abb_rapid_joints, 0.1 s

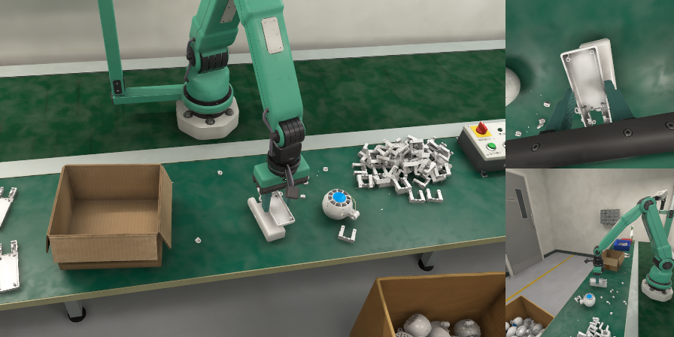R joints -16 21 120 39 4, 370 105 60, 0 0 -100, 20 -98 0, 42. Camera 1070 -160 952, -66 19 -73, 20 98 7
MoveAbsJ [-15.8,20.9,120.1,39.1,4.3], vmax, fine, tool0;
g_MoveTo 41.7;

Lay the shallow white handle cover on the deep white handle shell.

MoveAbsJ [-13.2,22.2,120.6,37.3,1.7], vmax, fine, tool0;
g_MoveTo 31.7;
